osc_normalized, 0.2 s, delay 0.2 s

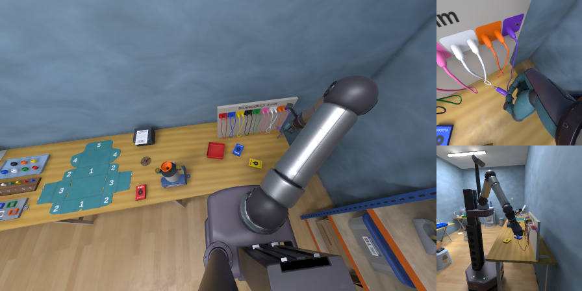R 517 -302 160, 4 46 -89, 59 -73 -35, 0, tips 18 39 106, 19 51 108, 7 45 63, -10 43 56, -22 41 51. Base. Camera 10 145 902, 51 -5 -86, -10 -99 0

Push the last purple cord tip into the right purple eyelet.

[0.116, -0.145, 0.110, 0.123, 0.038, -0.254, 1.00, -0.006, -0.019, 0.019, -0.006, 0.025, 0.025, 0.000, 0.000, -0.008, 0.001, 0.006, -0.005, 0.000, 0.000, 0.000, 0.000, 0.000, 0.000]
